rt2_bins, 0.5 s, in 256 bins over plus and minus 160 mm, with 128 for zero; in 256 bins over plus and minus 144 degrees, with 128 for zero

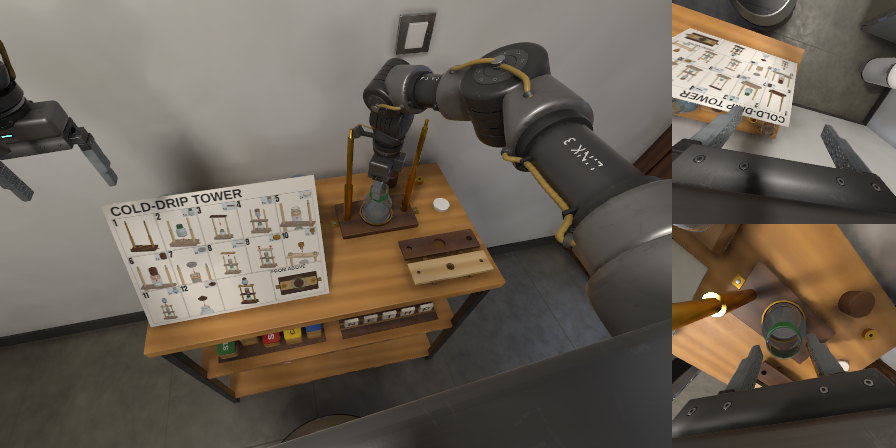R 659 -287 134, 0 0 -100, 78 -63 0, 62. L 566 286 388, 0 0 -100, 0 100 0, 110. Base. Head -15 53. Camera 123 -20 743, 58 -16 -80, -26 -96 0

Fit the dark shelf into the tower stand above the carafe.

0 76 111 137 128 128 122 111 128 128 128 128 128 128 0 128 128 128 128 128
